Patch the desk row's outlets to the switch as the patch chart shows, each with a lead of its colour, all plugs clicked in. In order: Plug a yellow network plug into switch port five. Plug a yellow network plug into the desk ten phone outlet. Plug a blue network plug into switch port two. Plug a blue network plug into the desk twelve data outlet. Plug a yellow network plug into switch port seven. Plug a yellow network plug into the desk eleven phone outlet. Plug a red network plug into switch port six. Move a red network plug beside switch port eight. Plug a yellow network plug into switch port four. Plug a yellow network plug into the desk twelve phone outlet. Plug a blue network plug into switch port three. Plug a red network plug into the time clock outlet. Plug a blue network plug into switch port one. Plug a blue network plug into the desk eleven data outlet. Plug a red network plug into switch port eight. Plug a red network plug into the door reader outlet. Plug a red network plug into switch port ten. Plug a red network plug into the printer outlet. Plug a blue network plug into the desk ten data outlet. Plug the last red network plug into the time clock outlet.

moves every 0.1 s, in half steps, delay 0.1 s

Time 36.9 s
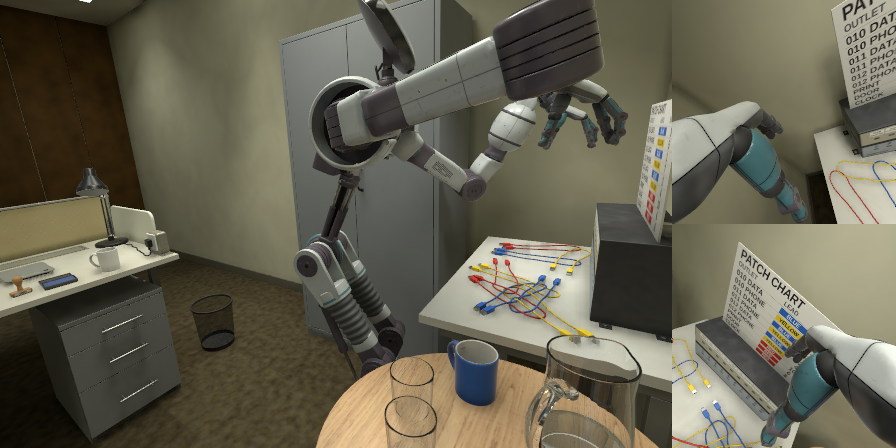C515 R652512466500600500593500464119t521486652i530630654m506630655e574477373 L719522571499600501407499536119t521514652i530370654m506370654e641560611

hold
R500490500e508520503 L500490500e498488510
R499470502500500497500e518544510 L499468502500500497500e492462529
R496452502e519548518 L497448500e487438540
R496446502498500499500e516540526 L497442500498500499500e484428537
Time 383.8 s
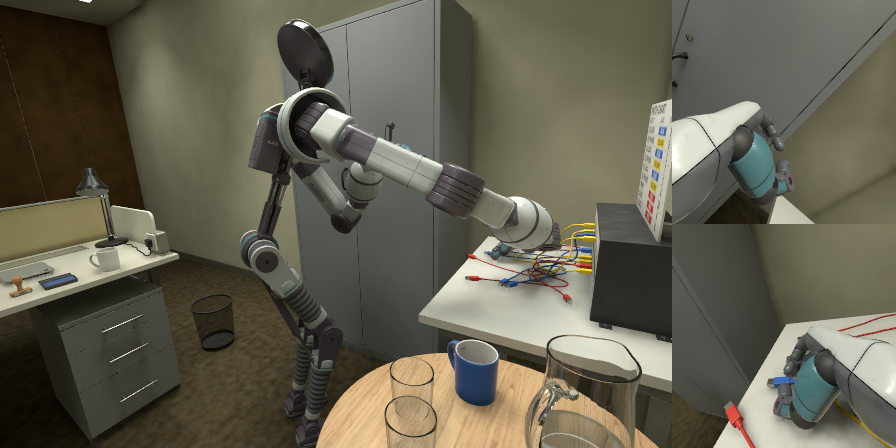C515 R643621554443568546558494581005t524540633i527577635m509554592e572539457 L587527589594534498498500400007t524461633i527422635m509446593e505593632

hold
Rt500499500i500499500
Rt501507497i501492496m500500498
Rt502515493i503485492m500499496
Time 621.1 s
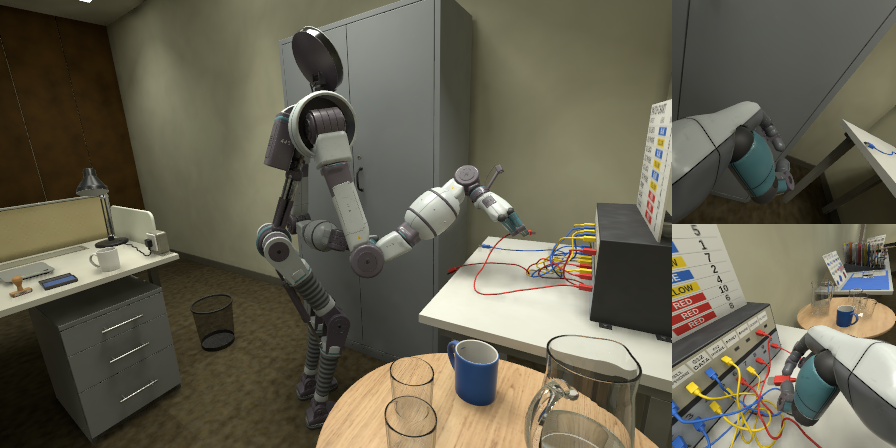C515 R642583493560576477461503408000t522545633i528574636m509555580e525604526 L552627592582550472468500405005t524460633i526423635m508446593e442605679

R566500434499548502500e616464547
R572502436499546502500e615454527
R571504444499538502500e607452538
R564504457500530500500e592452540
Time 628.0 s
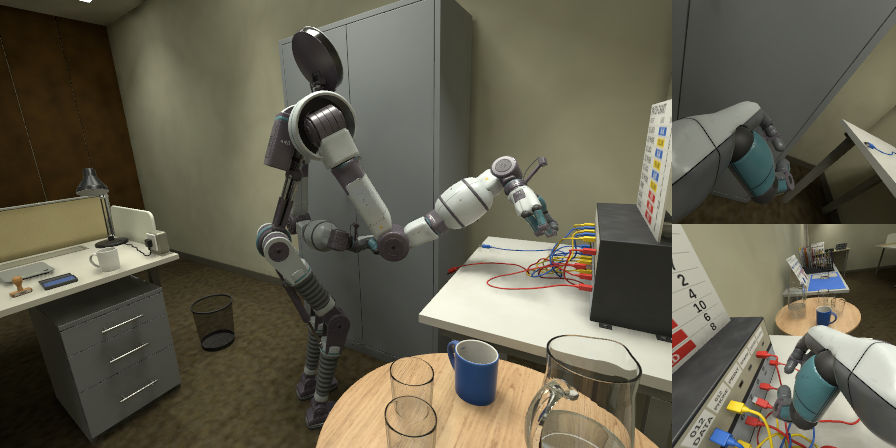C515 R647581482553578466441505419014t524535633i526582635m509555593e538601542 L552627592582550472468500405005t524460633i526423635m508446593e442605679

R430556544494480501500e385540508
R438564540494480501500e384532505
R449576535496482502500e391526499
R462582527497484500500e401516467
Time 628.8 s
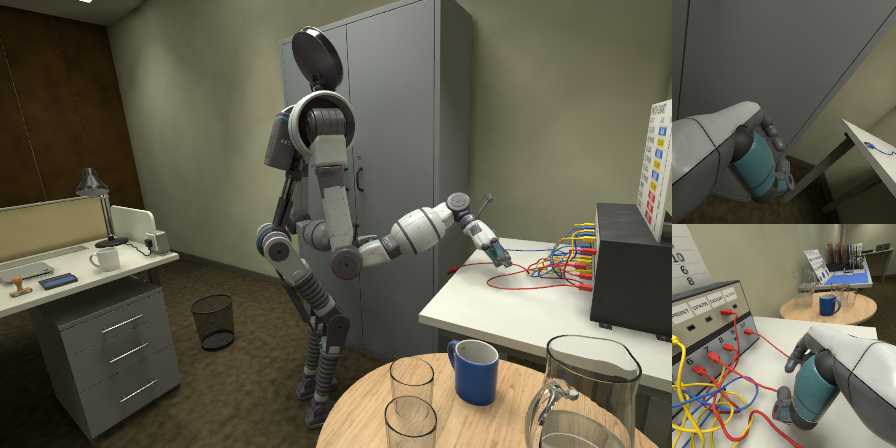C515 R628610494559577474461499408014t524534633i526583635m509555593e500609527 L551627592582550472468499405005t524460633i526423635m508446593e442605679

R499516502502498501500e492494470
hold
hold
hold
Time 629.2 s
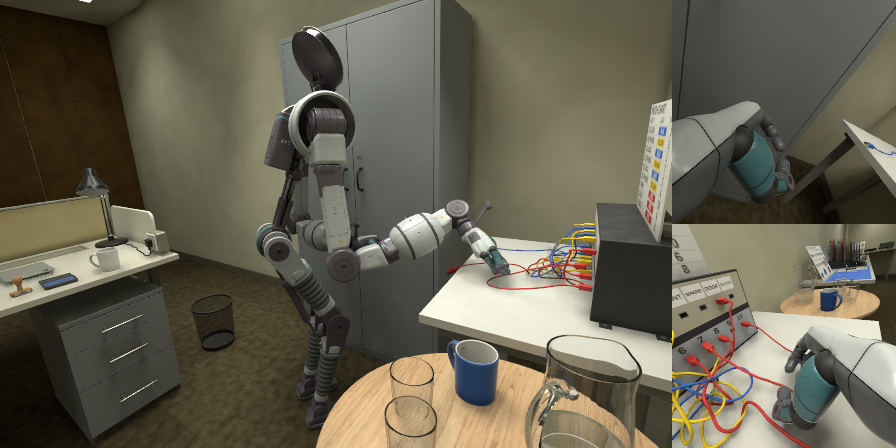C515 R628613495559577475462500408014t524534633i526583635m509555593e499608524 L552627592582550472468500405005t524460633i526423635m508446593e442605679

R501522506500504500500e500498486
R502542511501506498500e501496474
R501542508e497498483
R500530503e496498495
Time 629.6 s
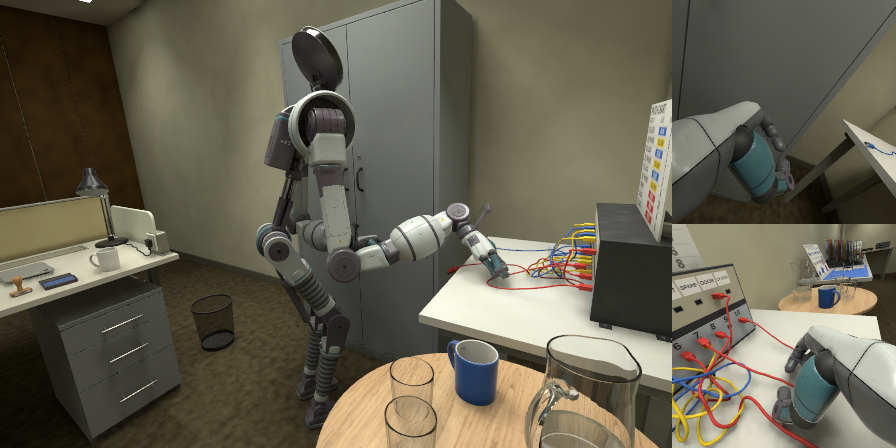C515 R628619496559577474459500409014t524534633i526583635m509555593e498608520 L552627592582550472468499405005t524460633i526423635m508446593e442606679

R499514502
hold
hold
Rt499502500i500498500
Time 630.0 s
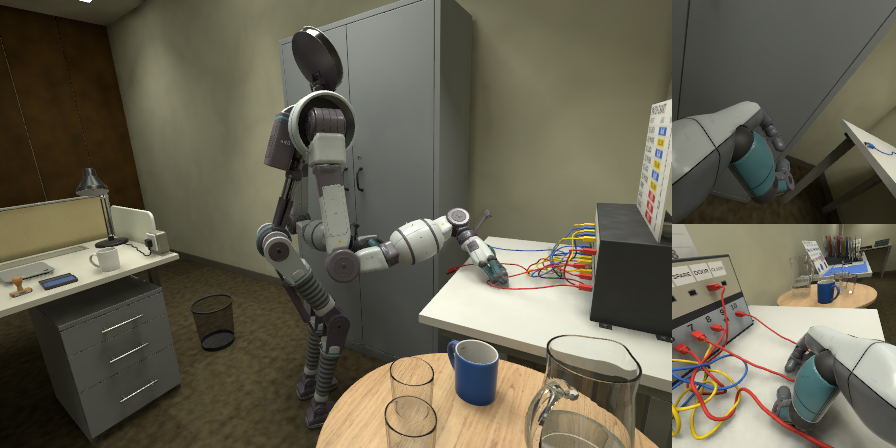C515 R628621497559577474459501409014t525534633i526583635m509555593e498608520 L552627592582550472468499405005t524460633i526423635m508446593e442605679

Rt500505500i501495500
hold
Ri500495500
R501502498t499501500i500495500
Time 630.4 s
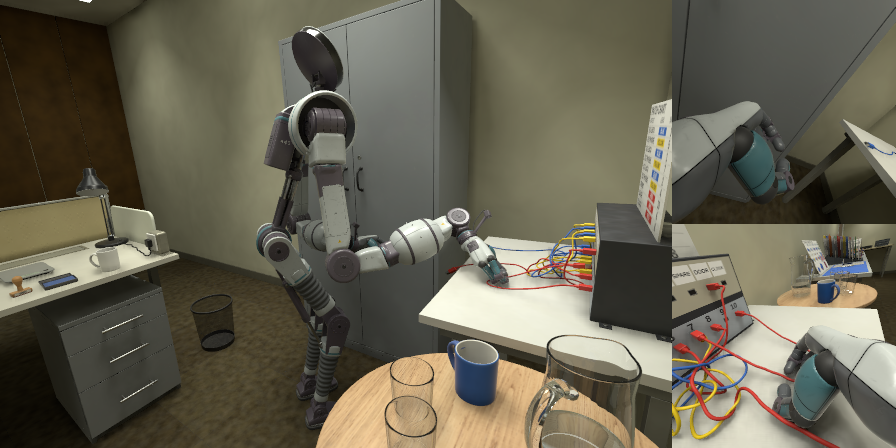C515 R628621497559577474459501409007t525538633i526578635m509555593e498608520 L552627592582550472468499405005t524460633i526423635m508446593e442605679

Rt499501500i501495500
Rt499502500i501495500
Rt499503500i501495500
Rt499504500i500495500
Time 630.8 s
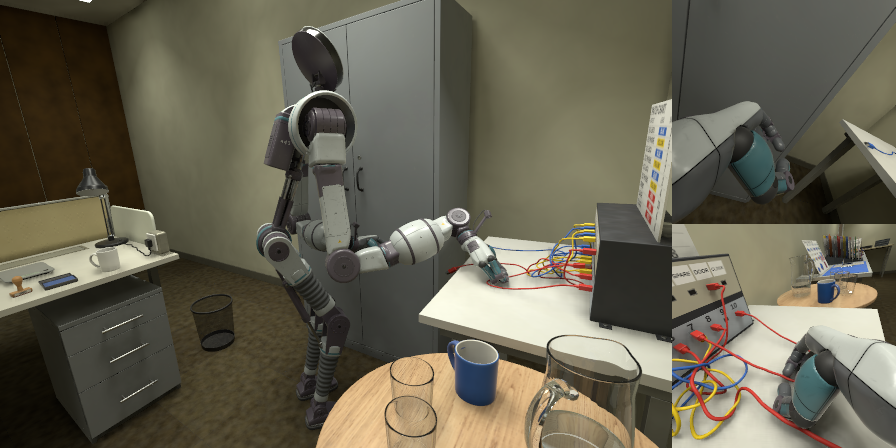C515 R628621497559577474459501409002t525540633i527571635m509554593e498608520 L552627592582550472468499405005t524460633i526423635m508446593e442605679

Rt499504500i500495500
Rt499504500i500495500
Rt499504500i501495499
Rt499504500i501495499
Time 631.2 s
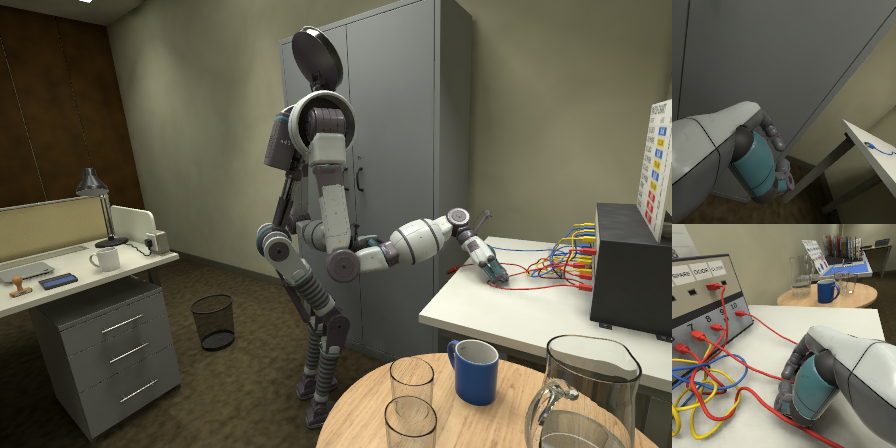C515 R628621497559577474459501409000t525544633i528566636m509554593e498608520 L552627592582550472468499405005t524460633i526423635m508446593e442605679

Rt499505500
Rt499500500i500499500
Rt500508496i501492495m500500498
Rt501515492i503485490m500499496
R498500499t502520489i504481487
R497490498t502519490m500500496
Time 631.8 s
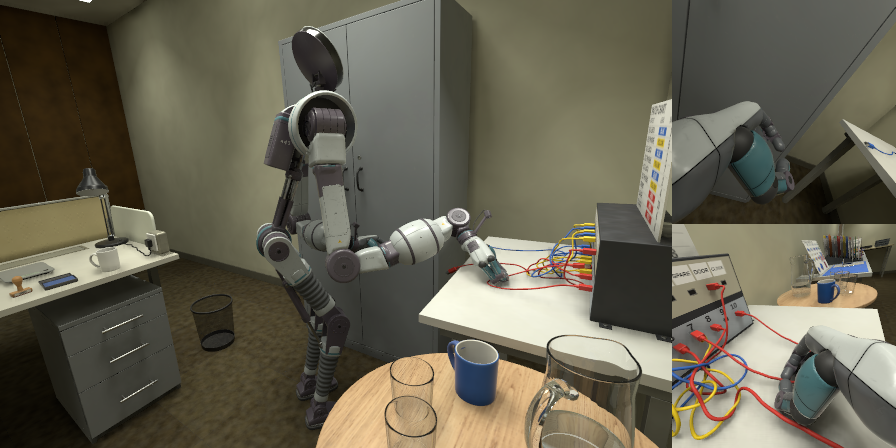C515 R628622496559577474459501409000t526548632i528562634m509554590e498608520 L552627592582550472468499405005t524460633i526423635m508446593e442605679

R492476494t501517491i503485490m500500496
R480466491500498500500t500513494i502488493m500500496
R466464489500496500500t500509496i502491495m500500496
R453472487500494500500i502492495m500500496e453494472
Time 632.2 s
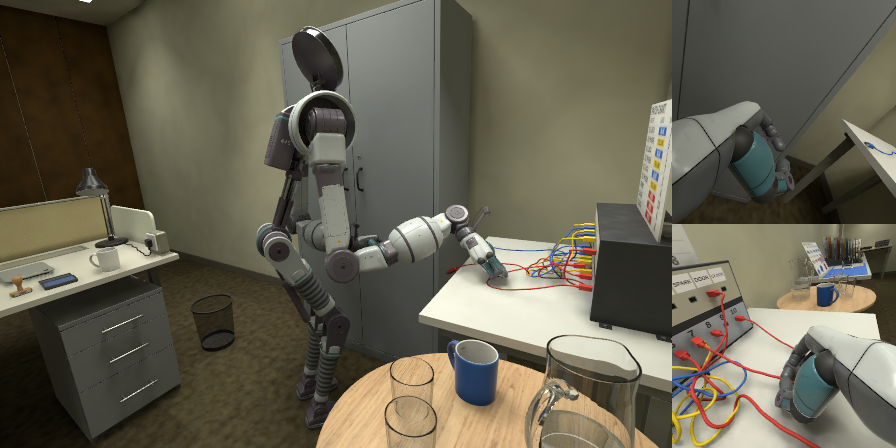C515 R625616495559577475460501408000t526548633i529562635m509554585e494607518 L552627592582550472468499405005t524460633i526423635m508446593e442605679

R447482485499492502500m500500496e441492469
R444492483497492500500m500500496e435492474
R444500485500494500500m500501497e431490476
R444506485500494500500i495494496e428486477
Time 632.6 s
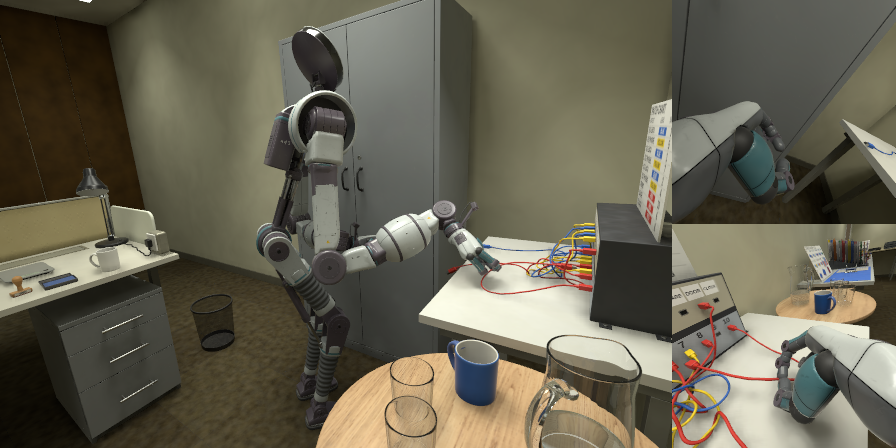C515 R613613492560577477465500406000t527547633i535561635m509554580e481605512 L552627592582550472468499405005t524460633i526423635m508446593e442605679

R445506481500494500500m500502499e428482477
R443510480500492500500i497492495e426480477
R446510479500492500500e426478477
R452508481500492500500t501511495i501489493e434476479
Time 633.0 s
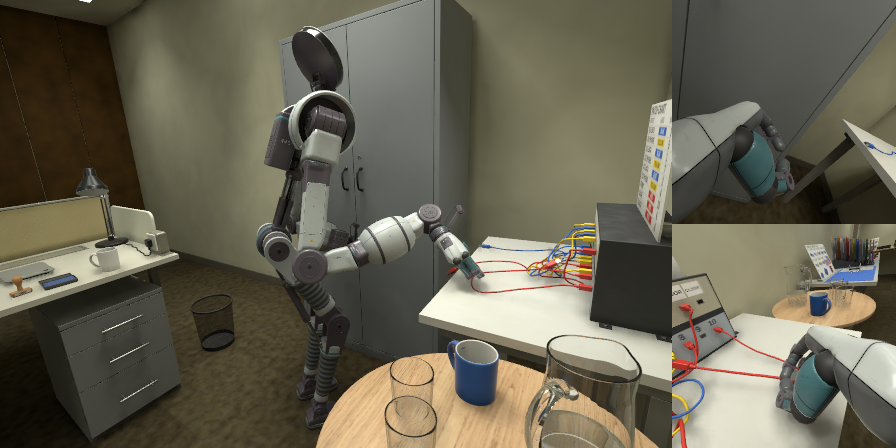C515 R601614488561577481470500405000t525548633i531562635m509556579e465601507 L552627592582550472468499405005t524460633i526423635m508446593e442605679

R461506483500494500500t500509496i498492495e445478481
R470508487500496500500
R480506491500496500500
R492502494i502491494
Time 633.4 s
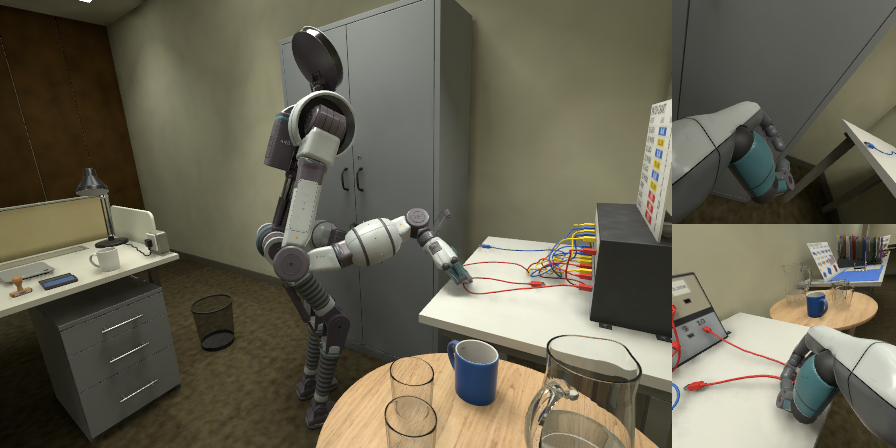C515 R593616485562577483474500403000t524548633i528563635m509556579e455597504 L552627592582550472468499405005t524460633i526423635m508446593e442605679

R497500498
hold
hold
hold
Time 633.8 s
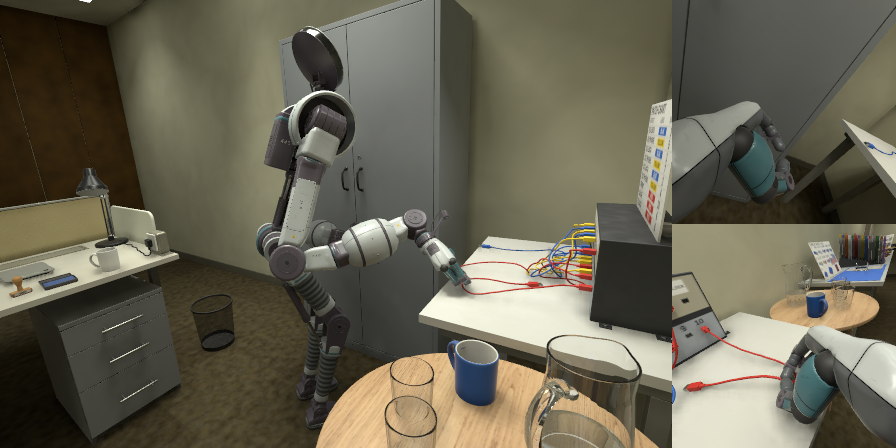C515 R592616484562577484475500403000t524548633i529562635m509556579e454597504 L552627592582550472468500405005t524460633i526423635m508446593e442605679

hold
R489506495500498500500
R477512491500496500500
R470516487500494500500e456474479
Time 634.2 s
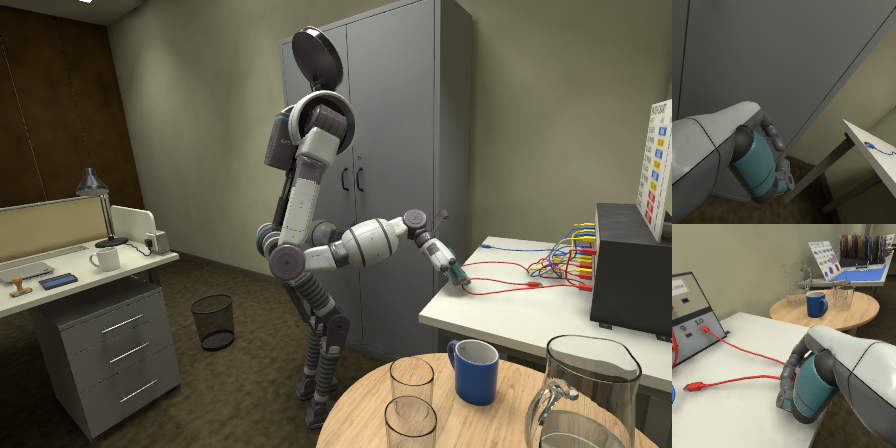C515 R591617483562577484476500403000t524548633i529562635m509556579e451595504 L552627592582550472468499405005t524460633i526423635m508446593e442605679

R469520485500492500500e457462457
R475518487500492500500e461466461
R481514492500494500500e473478479
R491508496t501504497i500497496m500499503
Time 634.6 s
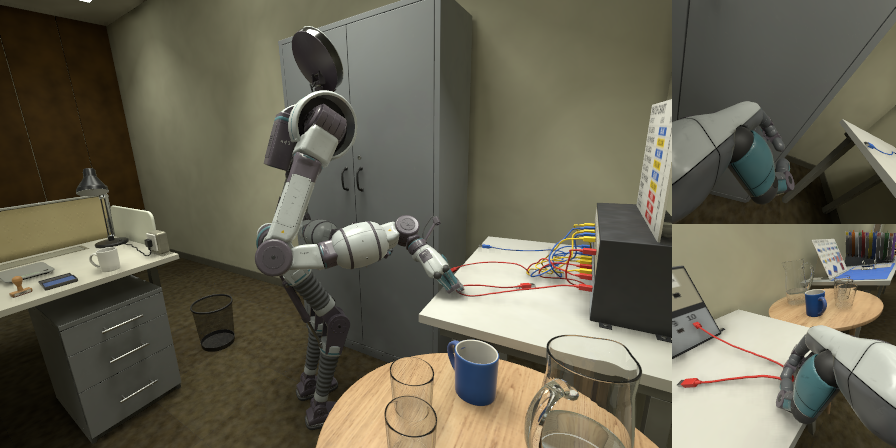C515 R585620481563577487481499402000t524548633i529562635m509556579e443589497 L551627592582550472468500405005t524460633i526423635m508446593e442606679

Rt501495500i499509499m500498509
Rt500489502i498516501m500500510
Rt500488503i498515501m500500509
Rt500490502i499510501m500500506
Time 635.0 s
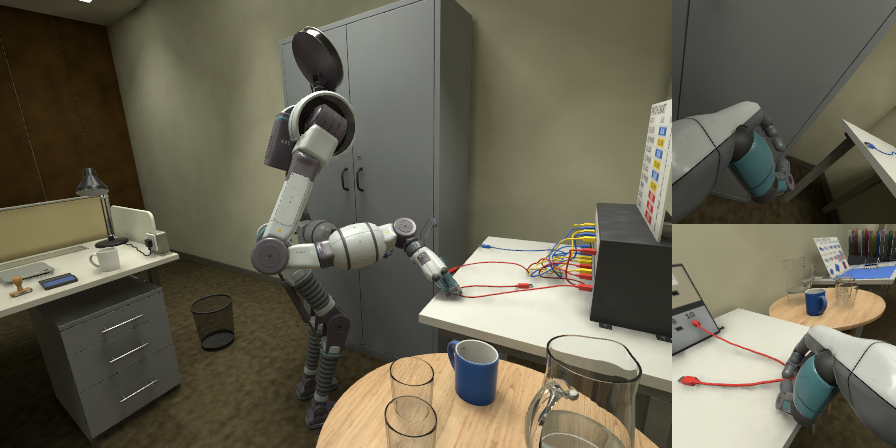C515 R584621481563577488482499402003t525542633i527575635m509555588e442589497 L552627592582550472468499405005t524460633i526423635m508446593e442606679

Rt499493500i499506500
hold
R502500501t499497499
R504490498
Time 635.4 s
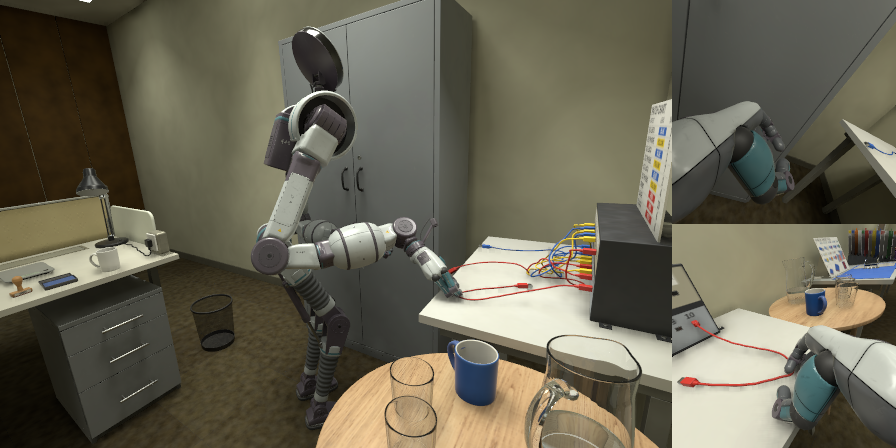C515 R584621481563577488482499402014t524534633i526582635m509555592e443589497 L552627592582550472468499405005t524460633i526423635m508446593e442606679

R508476496t499500500i500499500
R524456497t500503500i500498500e530506485
R537446499i500497500e547510482
R527464499e535508488
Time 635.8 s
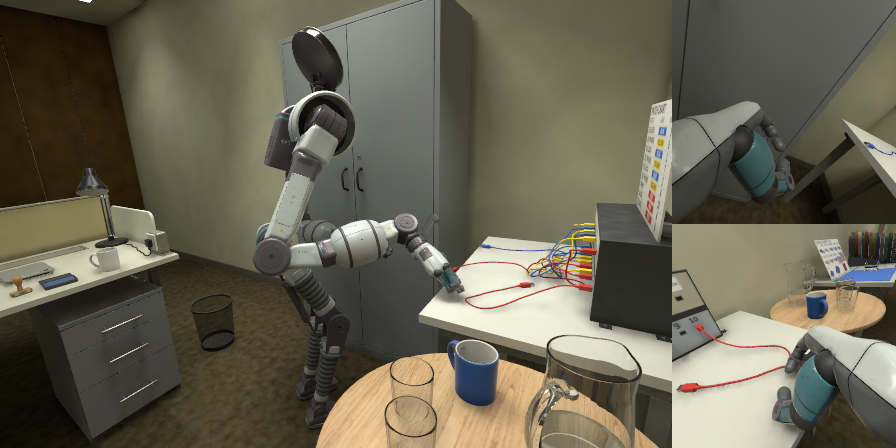C515 R588614480563576488482500402013t524535633i526581635m509555592e448590494 L551627592582550472468500405005t524460633i526423635m508446593e442605679

Ri500499500
Rt500501500
hold
hold
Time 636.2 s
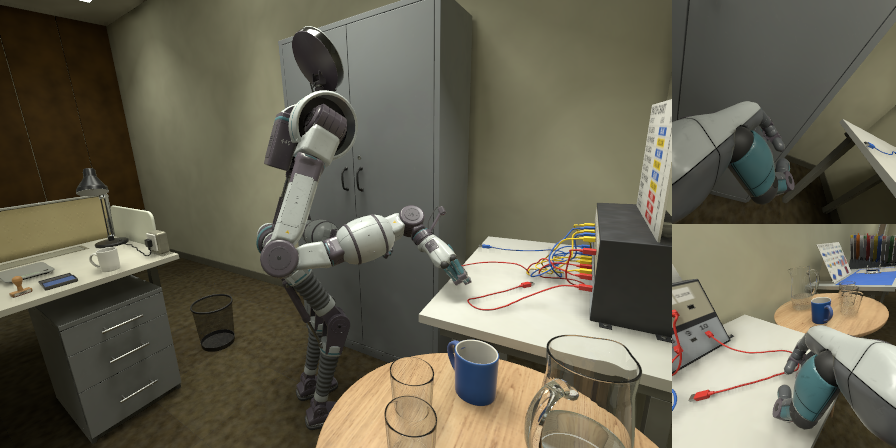C515 R590611480563577488482499402010t524537633i526580635m509555592e450590494 L552627592582550472468500405005t524460633i526423635m508446593e442605679

hold
R520498499500494500500t500502500i500498500
R542494500500488500500t500502499i500497499
R566492500501482498500t501500500i500499500e546498466
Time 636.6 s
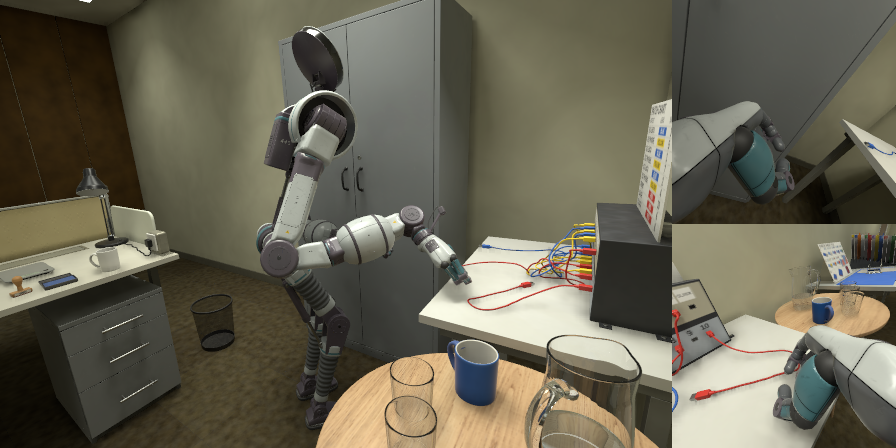C515 R593611480563577490485499401009t524538633i526579635m509555592e453590492 L552627592582550472468500405005t524460633i526423635m508446593e442605679

R583494500501478496500t501500500i500499500e556496458
R590500500500478493500t501504499i501496499m500500498e556496461
R591506502500480490500t500499500i500500501m500500501e555498470
R590514504501480488500t500500501i500501501e553498476
